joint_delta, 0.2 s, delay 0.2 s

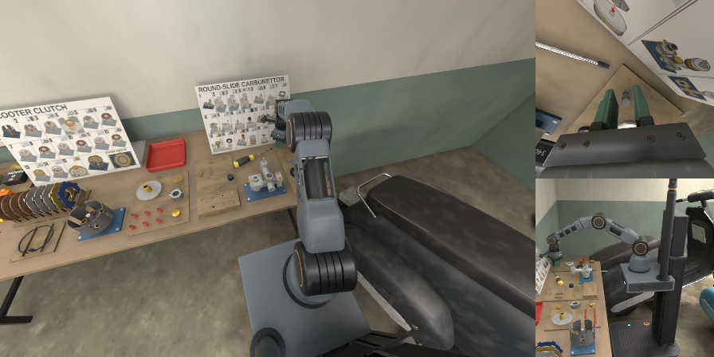R joints 11 53 66 0 61 -60, 632 -112 34, 0 1 -100, 75 -66 0, 25. Torso joints 459. Base. Head -17 54. Camera 11 145 650, 57 -17 -80, -29 -96 0

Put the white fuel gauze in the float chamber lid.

R500504500500496500500 B500500500
